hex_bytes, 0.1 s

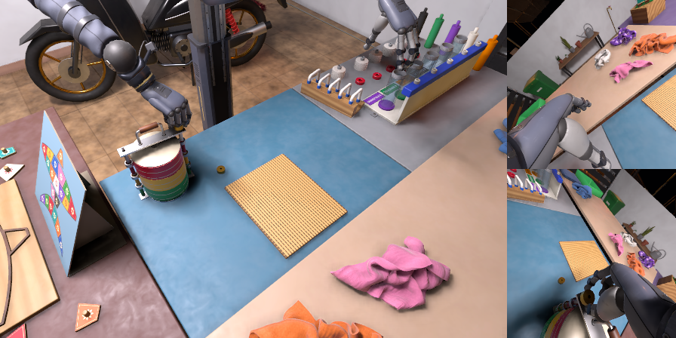R -206 590 663, 0 100 0, 96 0 -29, 9, tips 6 29 125, 25 62 125, 7 45 69, -10 42 62, -22 41 56. L 341 425 747, 0 100 0, -56 0 83, 96, tips 15 12 123, 21 -106 124, 4 -106 125, -13 -107 122, -28 -104 102. Base. Camera 818, 1 76 65, 100 -1 0

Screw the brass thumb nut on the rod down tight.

800800800800800800FFF80E8007F97F2805800800800800800800800800800800800800800800800800000800800800800800800800800800800800800800800800800800800
